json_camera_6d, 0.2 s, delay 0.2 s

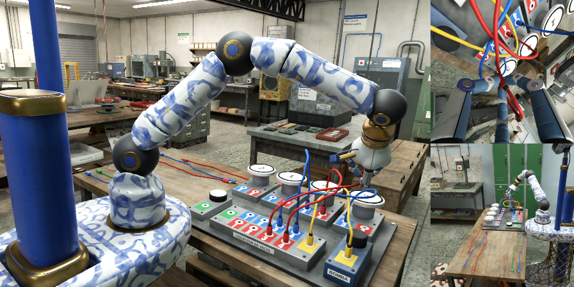R 388 85 808, 18 62 76, 30 -77 56, 10, tips 0 -13 144, 11 7 145, -11 7 145. Base. Camera 1363, 3 -96 -26
{"arm": {"position": [0.388, 0.085, 0.808], "rotation": [-0.936, -0.124, 0.330, 0.300, -0.771, 0.562], "gripper": 0.010, "thumb": [0.000, -0.013, 0.144], "index": [0.011, 0.007, 0.145], "middle": [-0.011, 0.007, 0.145]}, "base": [0.000, 0.000, 0.000]}

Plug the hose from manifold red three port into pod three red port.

{"arm": {"position": [0.403, 0.119, 0.838], "rotation": [-0.936, -0.116, 0.332, 0.295, -0.774, 0.560], "gripper": 0.013, "thumb": [0.000, -0.005, 0.140], "index": [-0.019, -0.001, 0.124], "middle": [0.019, -0.002, 0.124]}, "base": [0.000, 0.000, 0.000]}
